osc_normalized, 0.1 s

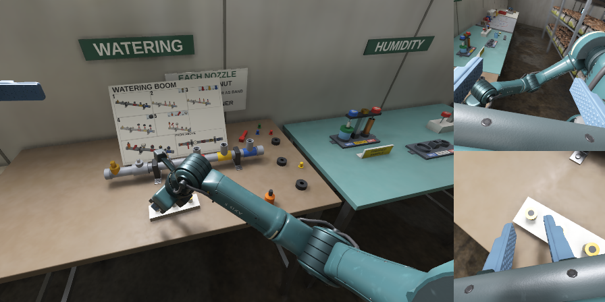R 539 41 80, 43 44 -79, 72 -70 1, 36. L 362 141 449, -8 -99 -7, -100 8 0, 110. Base. Camera 113 -24 548, 77 -22 -60, -28 -96 0

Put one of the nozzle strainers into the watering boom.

[0.013, 0.013, -0.020, 0.000, 0.000, 0.000, 0.35, 0.000, 0.000, 0.000, 0.000, 0.000, 0.000, -1.00, 0.000, 0.000, 0.000]
